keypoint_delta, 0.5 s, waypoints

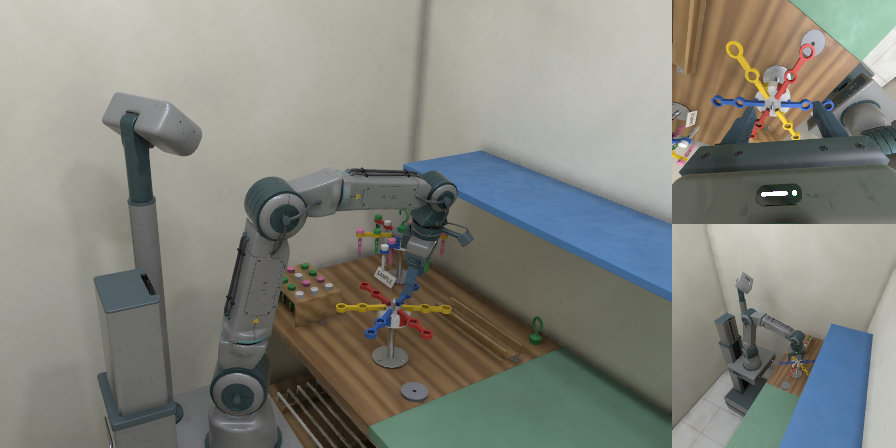R 195 688 1263, -12 99 9, -38 4 -93, 78. Base. Camera 934, 1 40 92, 100 -3 0

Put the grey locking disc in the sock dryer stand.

R489489407573490492485505565 B500500500
